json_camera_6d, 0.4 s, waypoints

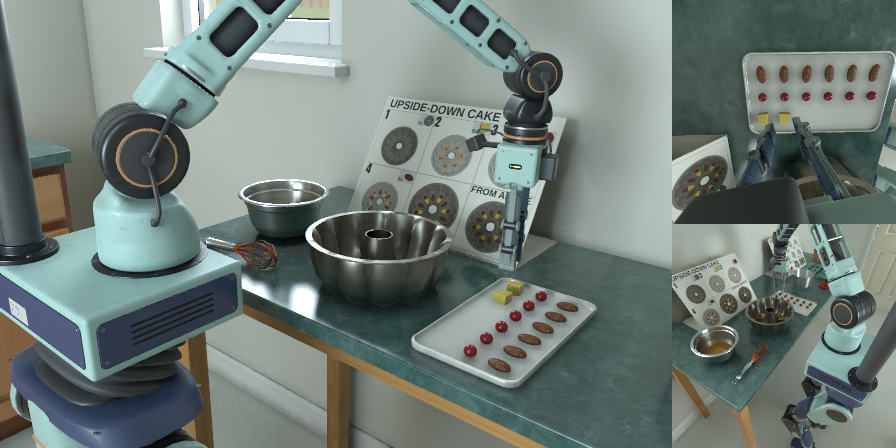R 282 45 1000, -1 94 34, -46 29 -84, 32. Base. Camera 473, 0 -94 -34
{"arm": {"position": [0.282, 0.045, 1.000], "rotation": [0.889, 0.166, -0.426, -0.457, 0.294, -0.839], "gripper": 0.032}, "base": [0.000, 0.000, 0.000]}

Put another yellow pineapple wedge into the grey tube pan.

{"arm": {"position": [0.284, 0.060, 1.006], "rotation": [0.868, 0.168, -0.467, -0.496, 0.291, -0.818], "gripper": 0.032}, "base": [0.000, 0.000, 0.000]}
